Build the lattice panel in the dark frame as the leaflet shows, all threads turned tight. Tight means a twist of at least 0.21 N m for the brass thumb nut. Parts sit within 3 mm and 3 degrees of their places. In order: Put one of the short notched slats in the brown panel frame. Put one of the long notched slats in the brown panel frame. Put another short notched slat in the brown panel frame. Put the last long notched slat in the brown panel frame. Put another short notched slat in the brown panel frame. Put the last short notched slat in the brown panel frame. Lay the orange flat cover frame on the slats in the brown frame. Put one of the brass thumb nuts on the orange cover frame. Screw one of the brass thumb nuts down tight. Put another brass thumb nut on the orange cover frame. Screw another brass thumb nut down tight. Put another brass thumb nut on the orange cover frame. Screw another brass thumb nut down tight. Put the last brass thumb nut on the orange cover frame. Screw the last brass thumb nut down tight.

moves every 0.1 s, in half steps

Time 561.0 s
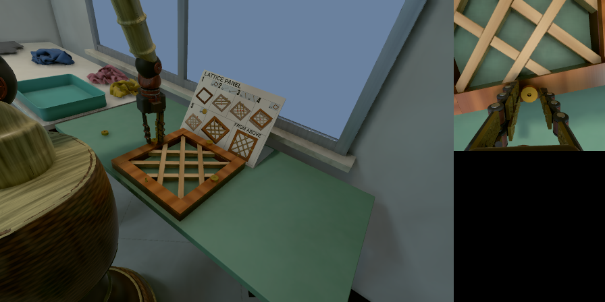C536 R447630439500600499434500425034e426467396

R501498496500372500500
R500496498500372500500
R500496498500372500500
R500496498500372500500
R500498498500372500500
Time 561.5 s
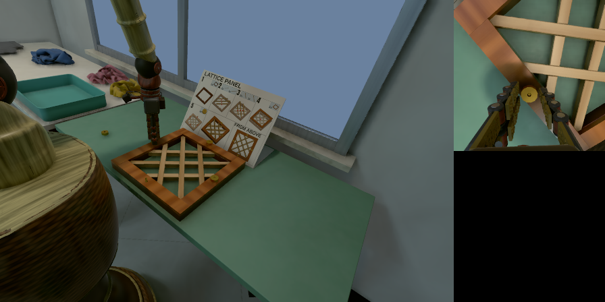C536 R447630439500600500539500408034e426467396

R500498498500372500500
R501498496500372500500
R501496496500374500500
R500496498500374500500
R500496498500372500500
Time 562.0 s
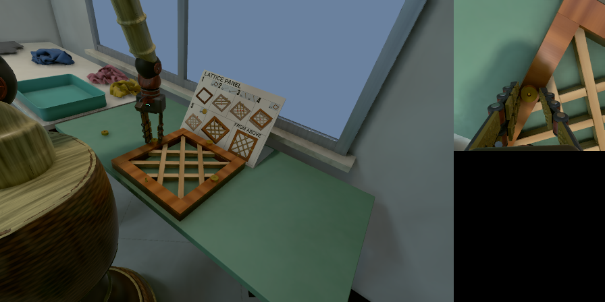C536 R447630439500600500600500495034e426467396

R500498498500372500500
R500498498500372500500
R500496498500372500500
R500496498500372500500
R500496498500372500500
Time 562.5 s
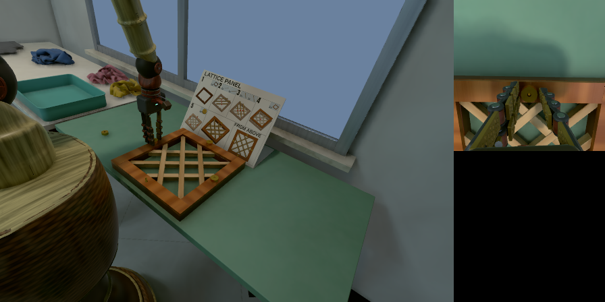C536 R447630439500600500547500588034e427467396

R501498496500372500500
R501498496500372500500
R500496498500374500500
R499496498500380500487
R499496498502416500500
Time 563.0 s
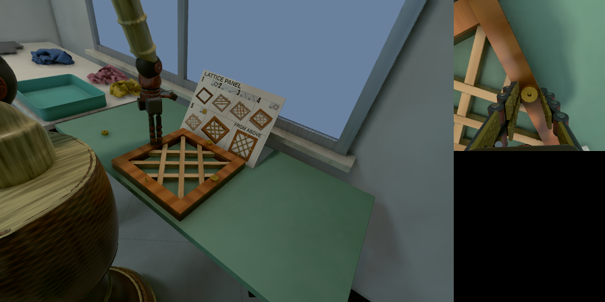C536 R447630439500600499442501582034e426467396

R501498496502458500500
hold
R500498498500506500500
R500496498500550500500
R501496496500596500500
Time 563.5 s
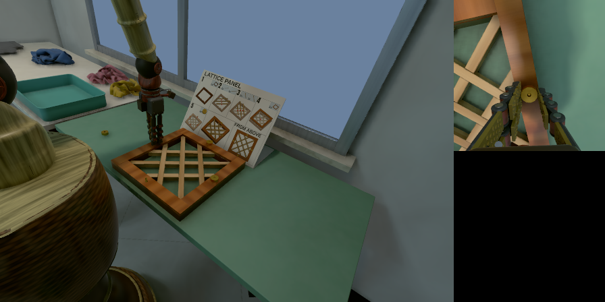C536 R447630439500600500438500578027e427467396

R501496496500622500500
R501496496500626500490
R501496496500628500500
R501496496500628500500
R501496496500628500500
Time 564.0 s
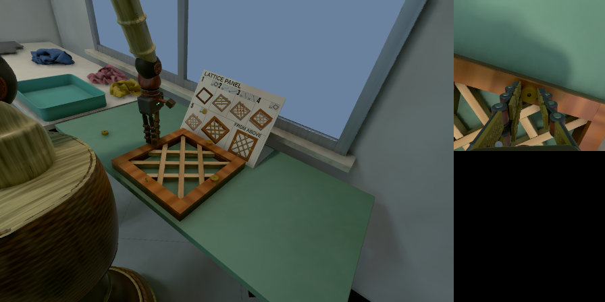C536 R447630439500600500541500591027e427467396

R501496496500628500500
R501496496500628500500
R501496496500628500500
R501496496500628500500
R501496496500628500500
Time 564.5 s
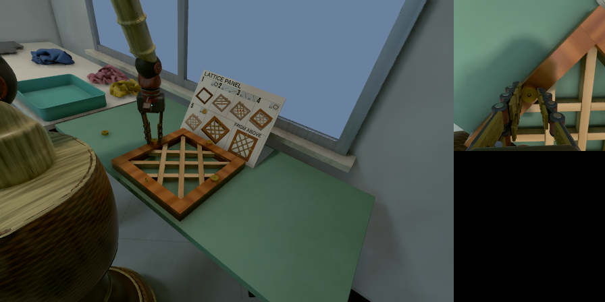C536 R447630439500600500600500503026e426467396

R501496496502628500500
R500496498502628500500
R500496498500628500500
R500496498500628502500
R500496498500628500500
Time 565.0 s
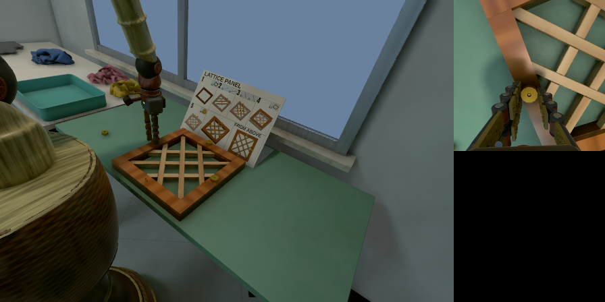C536 R447630439500600499546500411026e427467396

R500496498500628500500
R500496498502628500500
R500496498502628500500
R500496498500628500500
R500496498500628498500
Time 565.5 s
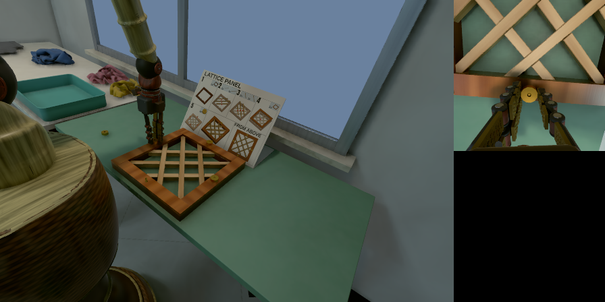C536 R447630439499600500439499420026e427467396

R500496498500628498500
R500496498500620500510
R500496498502582500507
R500496498502542500500
R500496498500514500500
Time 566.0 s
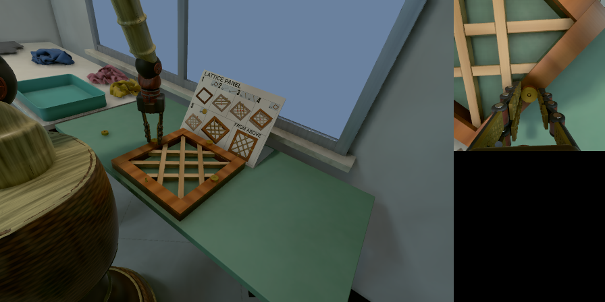C536 R447630439500600500400500491026e427467396

hold
hold
hold
R501496496
hold
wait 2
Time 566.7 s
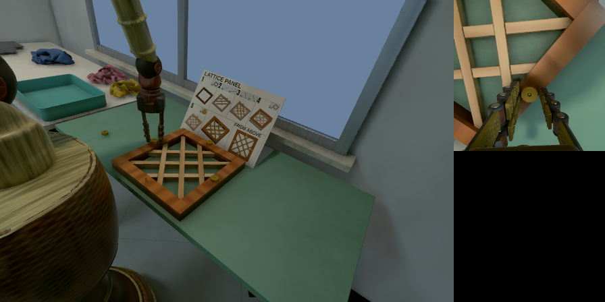C536 R447630439500600499400500492034e427467396

R500498498500450500500
R500498498500400500500
R500498498500374500500
R500496498500374500500
R501496496500372500500
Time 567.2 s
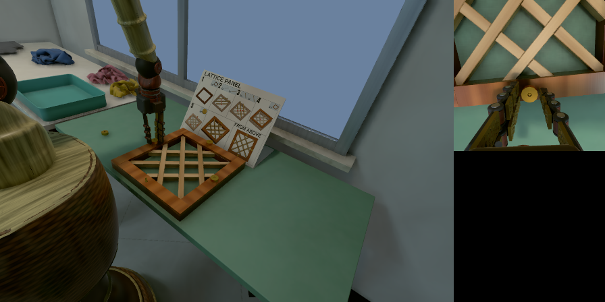C536 R447630439500600499443499418034e426467396

R501496496500372500500
R501498496500372500500
R500498498500372500500
R500496498500372500500
R500496498500372500500
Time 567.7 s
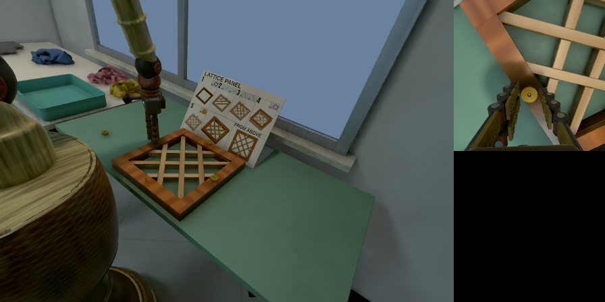C536 R447630439500600500550500413034e426467396

R500496498500374500500
R501498496500374500500
R500498498500372500500
R500498498500372500500
R500496498500372500500
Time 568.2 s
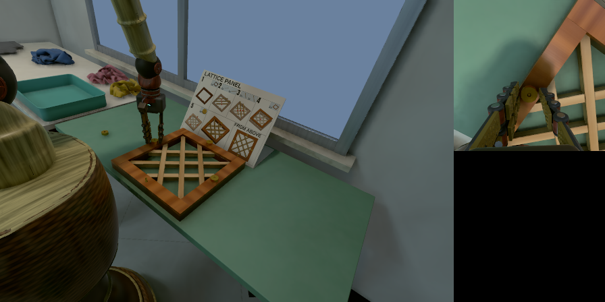C536 R447630439500600500600500507034e427467396

R501496496500372500500
R499496496500372500500
R499498498500372500500
R500498498500372500500
R500498498500372500500
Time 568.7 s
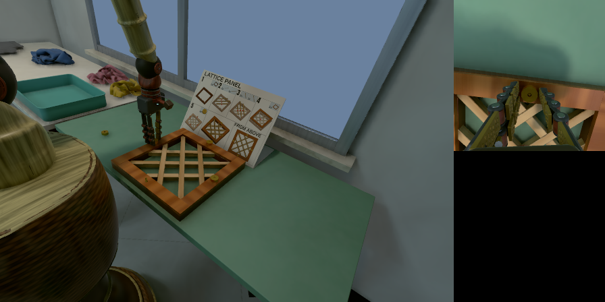C536 R447630439500600500537501593034e427467396

R500496498500372500500
R500496498500380498483
R500496498500418498500
R501498496500460500500
R500498498500486500500
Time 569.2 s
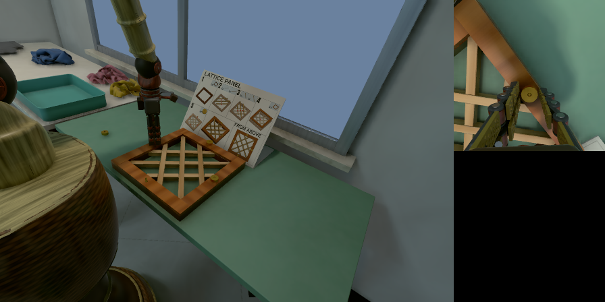C536 R447630439500600499466501594031e426467396

R500496498500504500500
R500496498500548500500
R501496496502596500500
R501496496502622500500
R501496496500626500500
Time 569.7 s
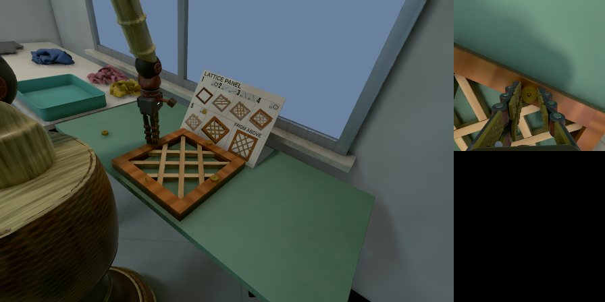C536 R447630439500600500530500595026e426467396

R501496496500626502500
R500496498500626500500
R499496498500626500500
R499496498500626500500
R500496498502626500500
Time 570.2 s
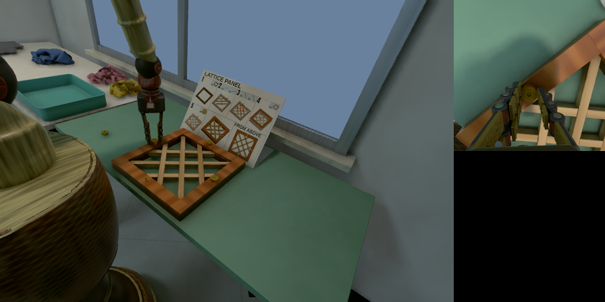C536 R447630439500600499599500516026e426467396

R500496498502626500500
R500496498502626500500
R500496498502626500500
R500496498502626500500
R500496498502626500500
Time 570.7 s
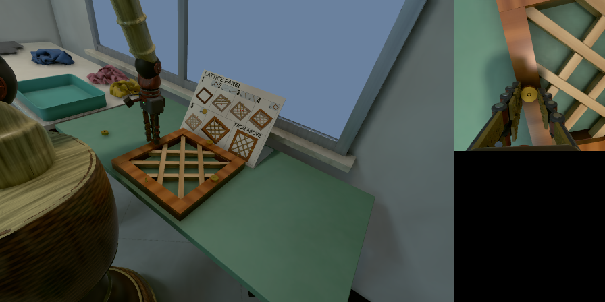C536 R447630439500600500559499419026e426467396

R500496498502628500500
R500496498502624500500
R500496498502610500500
R500496498502592500500
R500496498500572500500
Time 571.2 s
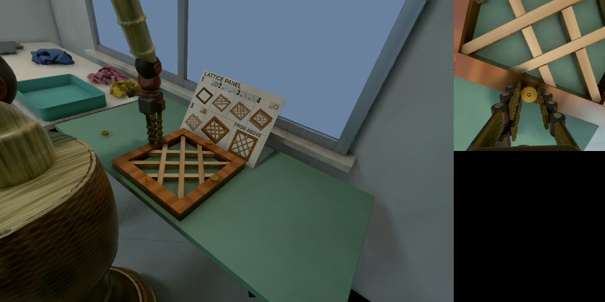C536 R447630439500600500468500405027e426467396

R500496498500552500500
R500496498500528500500
hold
hold
R500496498500542500500
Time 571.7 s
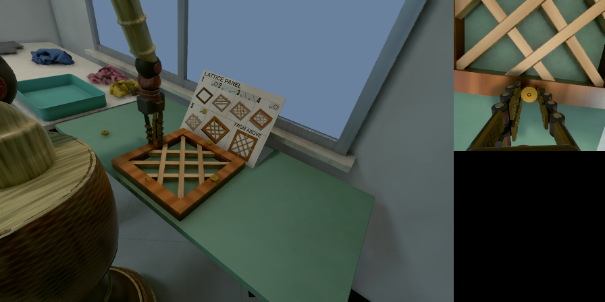C536 R447630439500600499451499413026e426467396

R500496498502584500500
R501496496502604500500
R501496496500470500500
hold
R500498498
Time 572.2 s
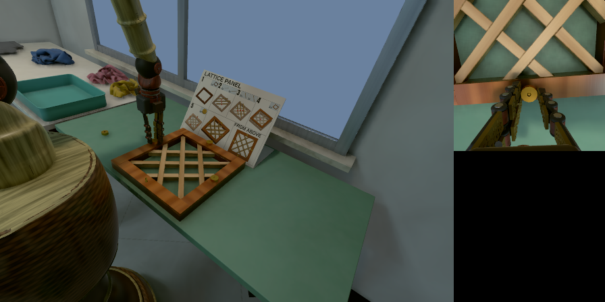C536 R447630439500600499440499420027e426467396

hold
R500498498500500500500
R500498498500500500510
hold
hold
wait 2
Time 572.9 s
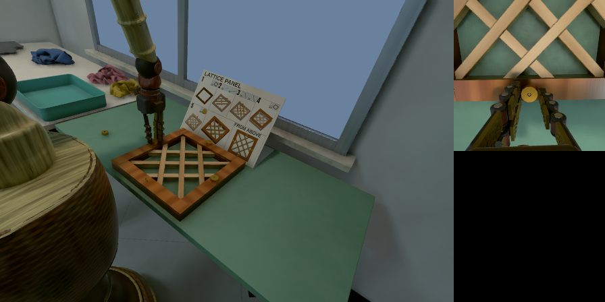C536 R447630439500600499441499419032e426467396

hold
hold
hold
R500492498500500500505
R499480498
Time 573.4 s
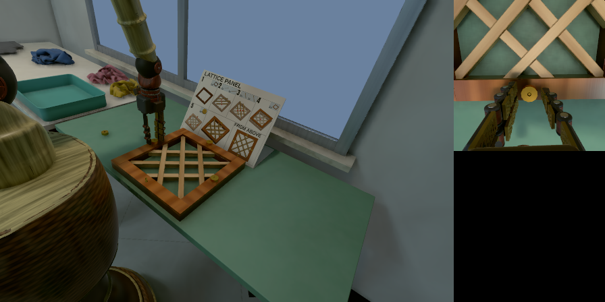C536 R447629439500600499441499419042e426467396

R494466499500494500500
R483456502500482500500
R465454510500464500500
R439462520500442500500
R421476528500422500500
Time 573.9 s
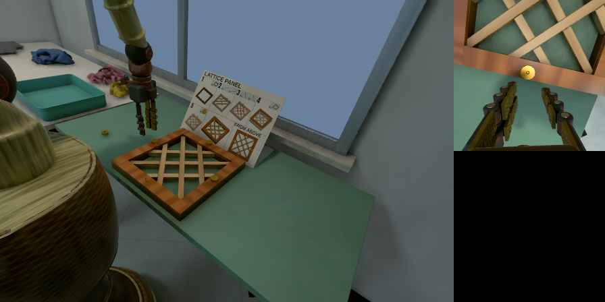C536 R438620442501600499468500405042e420461392

R405494532500406502500
R399502534500398502500
R395506534500396502500
R395506534500394502500
R395506534499394504500
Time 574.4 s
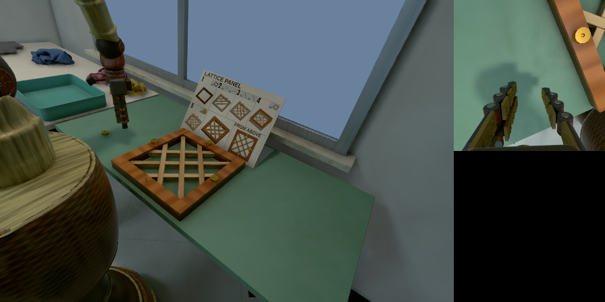C536 R412621451501600499554498416042e407462397

R397506534499396504500
R401512533501402504500
R412520530501412502500
R433530522501430502500
R453534515501452502500
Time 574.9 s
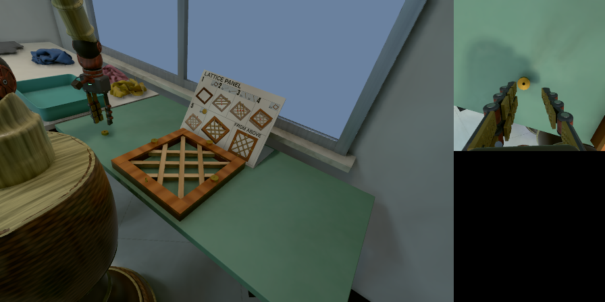C536 R391627459501600499597499476042e395467404

R476532506501474502500
R492524500
hold
hold
R500496498500500500500
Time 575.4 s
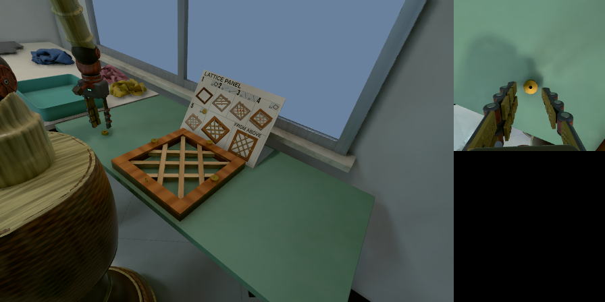C536 R389631459500600499599500483042e393470407

hold
hold
hold
R502512499
R506526500
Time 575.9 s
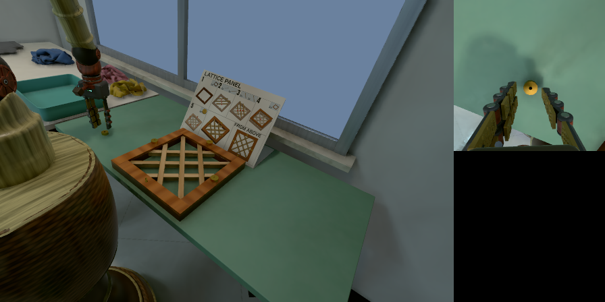C536 R389633459500600499599499483042e393471408

R504540499
R502538500502500500475
R501526496
R501508496
R501498496500500500500
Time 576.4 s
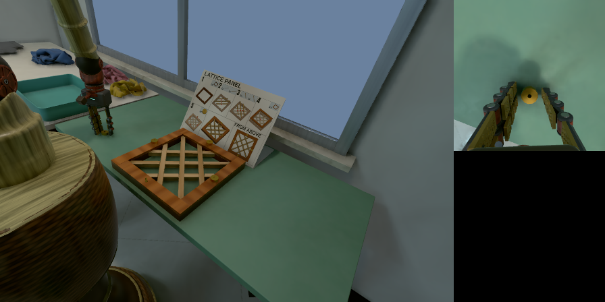C536 R389640460500600500599500483042e393476413

hold
hold
hold
hold
hold
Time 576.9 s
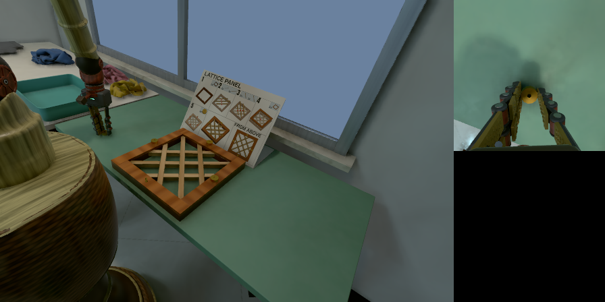C536 R389640460500600499599500483027e393477413

R500484498
R501468496
R506446491500494500500
R513434481500488500500
R528436464500474500500
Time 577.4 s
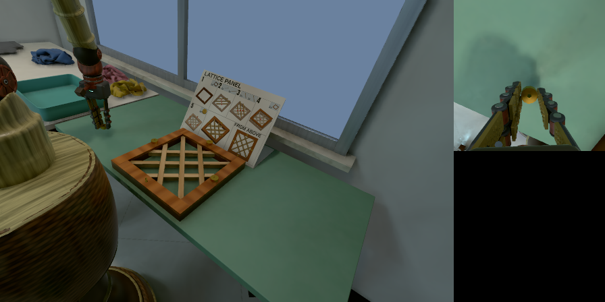C536 R391630458500600500599500489026e394470407

R543448443500460500500
R561468422500442500500
R572484409498432500500
R576494401498426500500
R577496400498424500500
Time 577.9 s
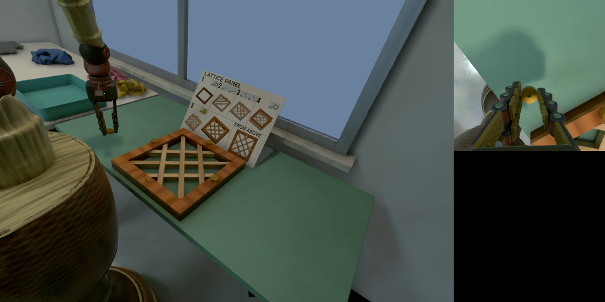C536 R407624437499600500590501543026e403461393

R577496400500422498500
R579496400500422498500
R579498398499422498500
R579498398499424498500
R579498398499424498500
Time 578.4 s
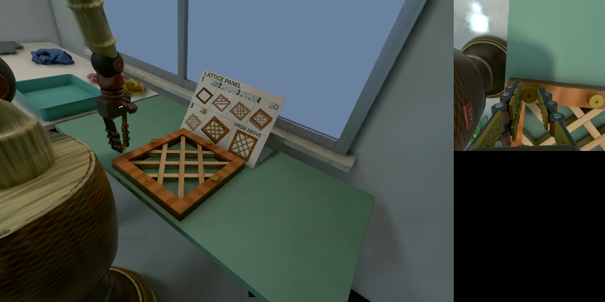C536 R427624412498600500544500590026e414456380

R579496398499424496500
R579496400499422496500
R577496400499424498500
R570498410499432498500
R561500422499442498500
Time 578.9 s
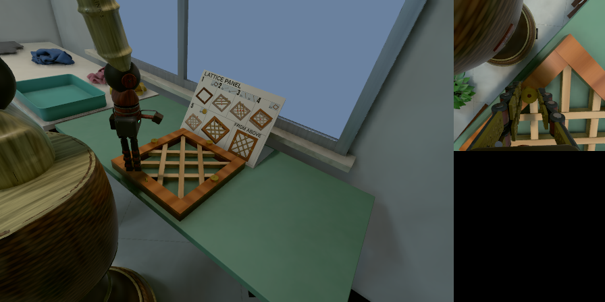C536 R445623388499600501482499598026e424454367

R543500443497458497500
R528500464497474497500
R515498483499486498500
hold
hold
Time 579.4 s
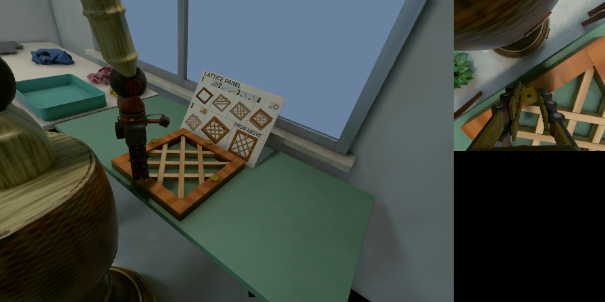C536 R451624382500600500465500594026e427454363

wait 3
R500498500
hold
hold
R499498498
hold
hold
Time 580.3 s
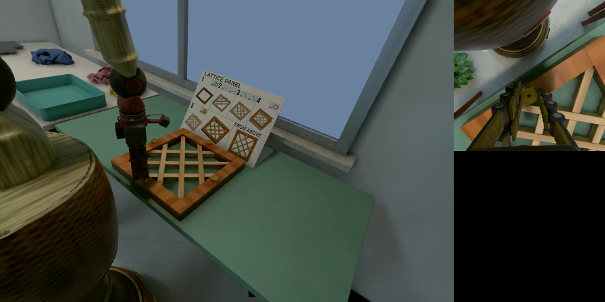C536 R451624382500600500465500594026e427455363

R502500500
R506502501
R508504502
R508504502
R508504502
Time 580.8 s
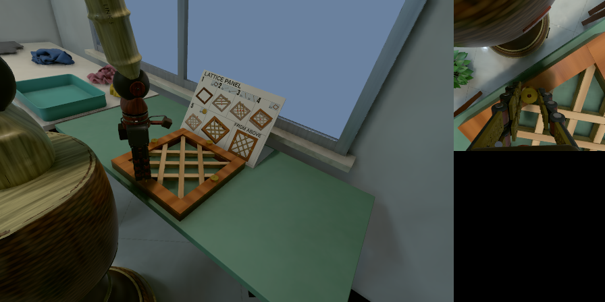C536 R452625383499600500465500594026e429456364

R508504502
R508502502
R504502499
R502504499
R500506498
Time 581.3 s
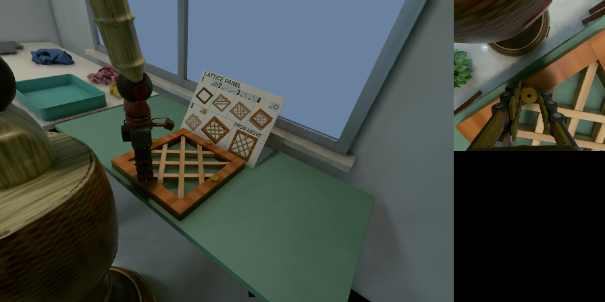C536 R454627384500600500465500594026e431457365

R500506500
R498504500
R499506498
R499506498
R500508498
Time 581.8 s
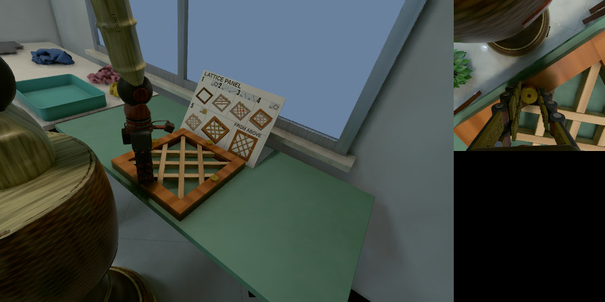C536 R454629384500600500465500594026e433459367

R500506498
R499502498
R499498498
hold
hold
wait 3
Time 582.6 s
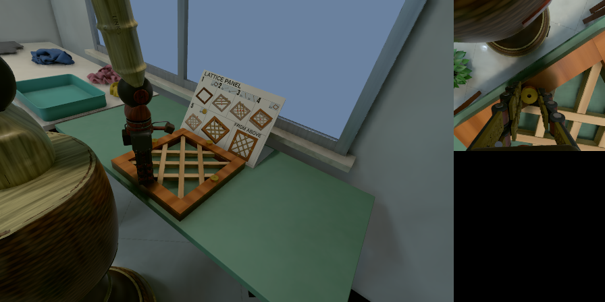C536 R454630384500600500465500594026e434459367

R499498498500550500500
R498498500500600500500
R499498498500626500500
R499496498500626502500
R500496498500628502500
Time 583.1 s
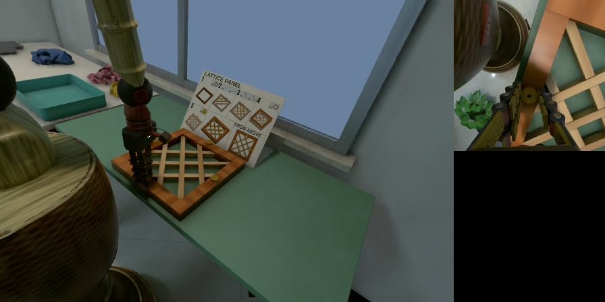C536 R454630384500600500540500591026e434459368

R500496498500628500500
R499496498500628500500
R499496498500628500500
R499496498500628500500
R499496498500628502500
